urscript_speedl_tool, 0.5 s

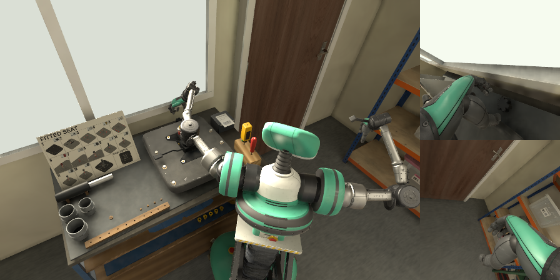R 802 908 959, 14 99 -1, 34 -4 94, 55, tips 15 12 125, 21 82 126, 4 82 126, -13 83 122, -28 85 109. L -179 1044 1296, 2 100 -1, 98 -2 -18, 51, tips 16 -13 125, 23 -79 126, 6 -79 125, -10 -40 66, -21 -39 59. Base. Camera 1914, 1 71 71, 100 -2 0

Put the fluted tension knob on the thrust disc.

speedl(in_tool([0.000, 0.000, 0.000, 0.00, 0.00, 0.00]), a=5) # right
rq_move(107) # right
set_thumb([0.000, 0.000, 0.000]) # right
set_index([0.000, 0.000, 0.000]) # right
set_middle([0.000, 0.000, 0.000]) # right
set_ring([0.000, 0.000, 0.000]) # right
set_little([0.000, 0.000, 0.000]) # right
speedl(in_tool([0.000, -0.005, 0.014, 0.00, 0.00, -0.01]), a=5) # left
rq_move(117) # left
set_thumb([0.000, 0.000, 0.000]) # left
set_index([0.000, 0.000, 0.000]) # left
set_middle([0.000, 0.000, 0.000]) # left
set_ring([0.000, 0.000, 0.002]) # left
set_little([-0.002, 0.000, 0.001]) # left
set_base([0.000, 0.000, 0.000])
